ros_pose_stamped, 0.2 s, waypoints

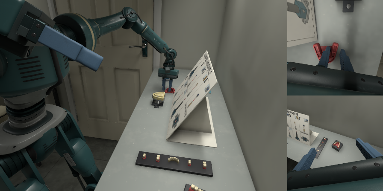R 412 -164 420, 71 43 -56, 62 -75 21, 110. L 333 609 17, -1 -14 -99, -100 6 0, 27. Base. Camera 603 -406 504, -34 82 -45, 93 38 -1
right_pose: {position: {x: 0.4123, y: -0.1643, z: 0.4204}, orientation: {x: -0.813, y: -0.345, z: -0.464, w: 0.068}}
right_gripper: {position: 0.1100}
left_pose: {position: {x: 0.3328, y: 0.6091, z: 0.0170}, orientation: {x: 0.683, y: -0.727, z: 0.047, w: 0.049}}
left_gripper: {position: 0.0269}
base: {forward: 0.0000, left: 0.0000, turn_left: 0.000}

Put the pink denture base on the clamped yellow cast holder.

left_pose: {position: {x: 0.3336, y: 0.6093, z: 0.0163}, orientation: {x: 0.684, y: -0.727, z: 0.047, w: 0.048}}
base: {forward: -0.0002, left: 0.0001, turn_left: 0.000}
